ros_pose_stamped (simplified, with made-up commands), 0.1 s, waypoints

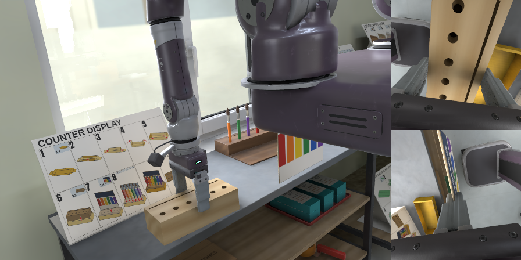R 274 -144 299, 1 0 -100, -100 0 -1, 2. L 357 179 121, 0 0 -100, 100 -7 0, 86. Base. Camera -231 569 502, 78 -56 -29, -61 -79 -11
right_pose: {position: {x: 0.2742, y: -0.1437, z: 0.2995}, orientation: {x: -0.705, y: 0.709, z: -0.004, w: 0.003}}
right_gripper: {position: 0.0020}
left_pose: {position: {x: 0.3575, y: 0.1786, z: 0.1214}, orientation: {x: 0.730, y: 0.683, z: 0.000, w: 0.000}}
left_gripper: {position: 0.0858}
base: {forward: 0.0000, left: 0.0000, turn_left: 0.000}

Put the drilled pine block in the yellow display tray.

right_pose: {position: {x: 0.2749, y: -0.1445, z: 0.2988}, orientation: {x: -0.705, y: 0.709, z: -0.005, w: 0.005}}
right_gripper: {position: 0.0000}
left_pose: {position: {x: 0.3796, y: 0.1608, z: 0.1230}, orientation: {x: 0.730, y: 0.683, z: 0.000, w: 0.000}}
left_gripper: {position: 0.0760}
base: {forward: -0.0004, left: 0.0009, turn_left: 0.000}
